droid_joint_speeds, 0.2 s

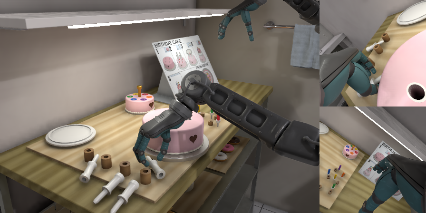R joints 86 25 -64 88 -126 94 -127, 632 -77 1172, 0 0 -100, 100 0 0, 96, tips 15 -12 123, 21 106 124, 4 106 125, -13 107 122. L joints 39 30 -25 76 0 -86 64, 668 425 900, 5 8 -100, -59 -80 -9, 30, tips 15 -25 124, 21 -69 126, 4 -71 125, -12 -71 122. Torso joints 356. Base. Camera 293 976 1288, 51 -79 -34, -84 -54 0

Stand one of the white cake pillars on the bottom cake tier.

[0.00, 0.00, 0.00, 0.00, 0.00, 0.00, -0.01, 0.00, 0.000, 0.000, 0.000, 0.000, 0.000, 0.000, 0.000, 0.000, 0.000, 0.000, 0.000, 0.000, -0.02, -0.08, -0.03, -0.04, -0.18, -0.11, 0.25, 0.67, 0.000, 0.000, 0.000, 0.000, 0.000, 0.000, 0.000, 0.000, 0.000, 0.000, 0.000, 0.000, 0.000, 0.000, 0.000, 0.00]
